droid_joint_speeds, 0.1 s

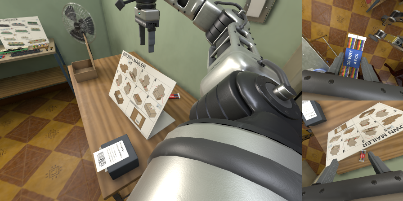R joints 114 79 -89 84 -88 115 -51, 379 -509 369, 0 1 -100, 82 -57 0, 78. L joints 132 65 -118 114 -70 94 -24, 375 293 326, 0 0 -100, -94 -34 0, 45. Torso joints 470. Base. Head -58 42. Camera 84 -71 550, 39 -63 -67, -85 -53 0

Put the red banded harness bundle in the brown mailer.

[-0.13, 0.08, -0.01, -0.63, -0.33, -0.13, -0.49, 0.29, 0.00, 0.00, 0.00, -0.01, 0.00, 0.00, 0.00, 0.68, -0.001, 0.000, 0.000, 0.00, 0.00, 0.00]
